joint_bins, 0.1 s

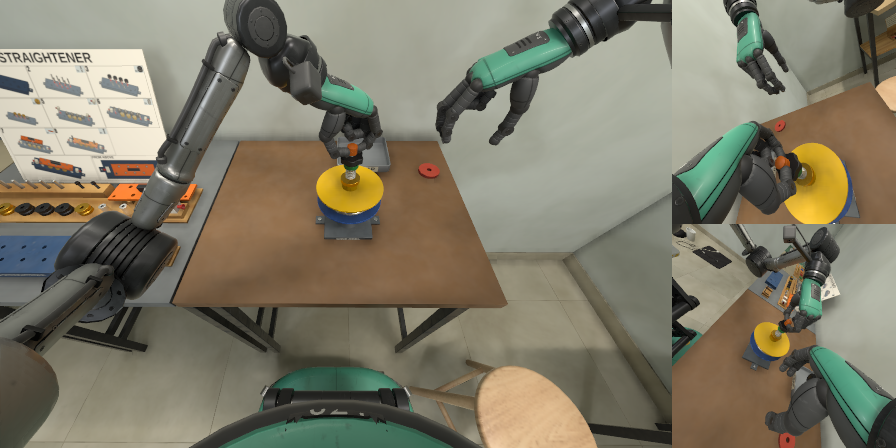R joints 65 47 -25 97 96 -102 -39, 487 -221 1050, -1 0 -100, 17 99 0, 62, tips 15 8 124, 24 85 126, 6 86 126, -10 40 66, -22 39 60. L joints 62 16 -36 104 62 -92 -8, 488 -28 1010, 2 -6 -100, -39 92 -7, 3, tips 19 -34 106, 18 -60 108, 6 -44 70, -10 -40 62, -21 -40 56. Torso joints 226. Base. Head 0 45. Camera 143 0 1268, 60 0 -80, 0 -100 0

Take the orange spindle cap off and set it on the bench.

128 128 128 127 128 128 128 165 128 128 128 128 128 128 128 128 128 128 128 128 128 128 128 130 127 128 127 129 127 129 0 128 128 128 128 129 127 128 128 127 128 128 127 128 128 128 128 128 128 128 128 128
